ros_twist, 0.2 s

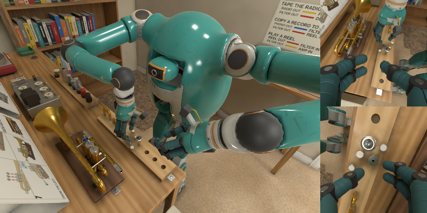R 335 10 890, 1 0 -100, 95 33 1, 30, tips 0 -24 145, 12 23 147, -12 23 147. L 355 211 1034, 13 -76 -64, -98 -18 1, 21, tips 0 19 146, 12 -19 147, -12 -18 146. Base. Camera 599 397 1397, -58 -51 -63, -69 72 6

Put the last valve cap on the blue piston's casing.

right_twist: {linear: {x: -0.002, y: 0.000, z: -0.011}, angular: {x: 0.00, y: 0.00, z: 0.00}}
right_gripper: {position: 0.030}
right_thumb: {thumb_x: 0.000, thumb_y: 0.000, thumb_z: 0.000}
right_index: {index_x: 0.000, index_y: 0.000, index_z: 0.000}
right_middle: {middle_x: 0.000, middle_y: 0.000, middle_z: 0.000}
left_twist: {linear: {x: 0.000, y: 0.000, z: 0.000}, angular: {x: 0.00, y: 0.00, z: 0.00}}
left_gripper: {position: 0.021}
left_thumb: {thumb_x: 0.000, thumb_y: 0.000, thumb_z: 0.000}
left_index: {index_x: 0.000, index_y: 0.000, index_z: 0.000}
left_middle: {middle_x: 0.000, middle_y: 0.000, middle_z: 0.000}
cmd_vel: {linear: {x: 0.000, y: 0.000}, angular: {z: 0.00}}
